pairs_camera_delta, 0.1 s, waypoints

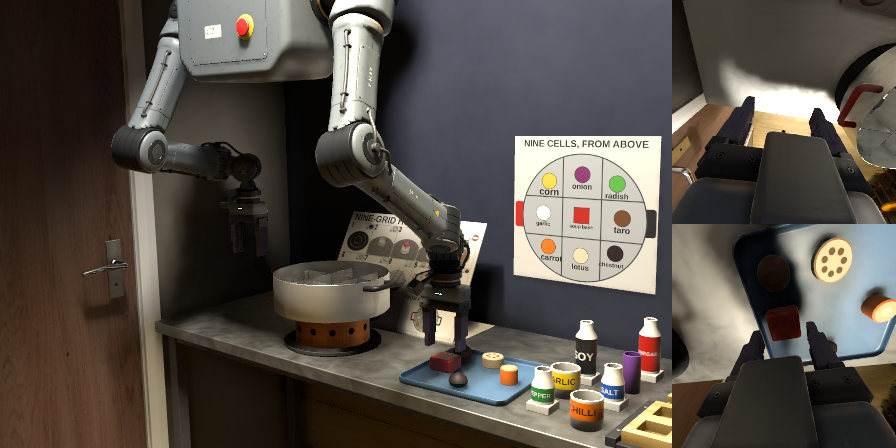R 226 244 1552, 2 99 14, 78 7 -63, 62. L -219 65 1911, 3 99 15, 74 8 -66, 80. Base. Camera 540, -3 -99 -15

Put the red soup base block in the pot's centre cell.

R: position x=+0 y=+26 z=+4 rotation rx=+0.1 ry=+0.4 rz=+0.0 | L: position x=+0 y=+0 z=+0 rotation rx=+0.3 ry=-0.2 rz=+0.2 | base forward=+0 left=+0 turn_left=+0.0
